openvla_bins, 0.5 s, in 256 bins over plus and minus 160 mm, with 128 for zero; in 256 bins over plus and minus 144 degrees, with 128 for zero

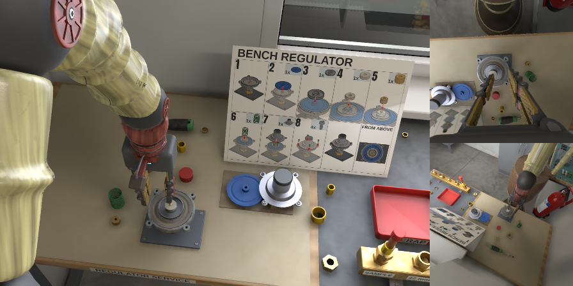R -121 107 934, -2 61 79, -99 -11 6, 36. Camera 950, 1 -61 -79

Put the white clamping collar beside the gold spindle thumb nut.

144 131 130 128 128 128 70
